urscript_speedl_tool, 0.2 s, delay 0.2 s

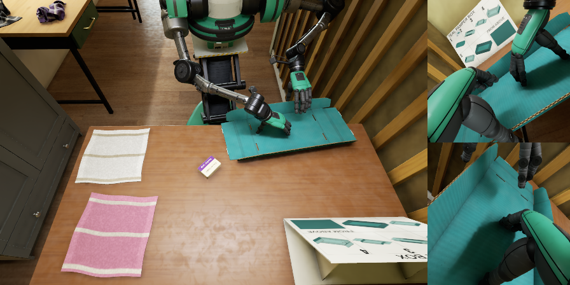R 255 759 559, 4 100 -1, 99 -4 11, 96, tips 15 -14 123, 21 106 124, 4 106 125, -13 107 122, -28 104 102. L 348 702 657, 3 94 -34, -10 34 93, 96, tips 15 12 123, 21 -106 124, 4 -106 125, -12 -107 122, -28 -104 102. Base. Camera 774, 0 84 55, 100 0 0

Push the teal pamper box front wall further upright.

speedl(in_tool([0.000, 0.000, 0.000, 0.00, 0.00, 0.00]), a=5) # right
rq_move(18) # right
set_thumb([0.000, -0.005, 0.000]) # right
set_index([0.000, 0.000, 0.000]) # right
set_middle([-0.001, 0.007, 0.002]) # right
set_ring([0.000, 0.000, 0.000]) # right
set_little([0.000, 0.000, 0.000]) # right
speedl(in_tool([0.000, -0.020, 0.019, 0.02, -0.01, 0.00]), a=5) # left
rq_move(0) # left
set_thumb([0.000, 0.000, 0.000]) # left
set_index([0.000, 0.000, 0.000]) # left
set_middle([0.000, 0.000, 0.000]) # left
set_ring([0.000, 0.000, 0.000]) # left
set_little([0.000, 0.000, 0.000]) # left
set_base([0.000, 0.000, 0.00])
